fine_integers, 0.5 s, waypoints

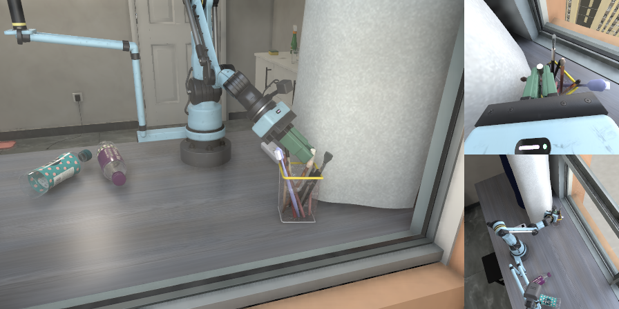R 370 142 148, 53 58 -62, 69 -72 -8, 10. Camera 1007 -220 460, -88 27 -40, 29 96 0
37005,14167,14823,-23588,-8984,-10944,1037

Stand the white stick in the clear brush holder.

36985,14139,14700,-23631,-9055,-10954,2537
